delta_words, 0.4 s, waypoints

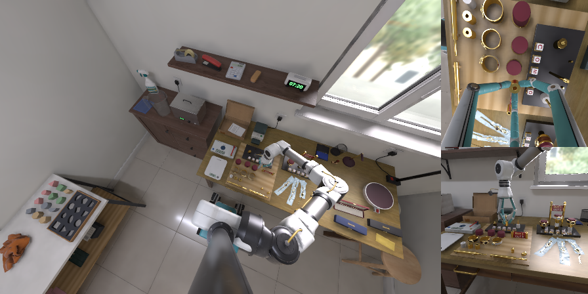R 325 1149 371, 0 100 -1, 70 0 72, 19, tips 0 -14 199, 14 9 199, -14 9 199. Base. Camera 1257, 0 91 42, 100 0 0

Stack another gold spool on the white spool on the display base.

R right 82 up 16 away 73 tipaway 0 close 15t500520493i474483488m526482487 B500500500
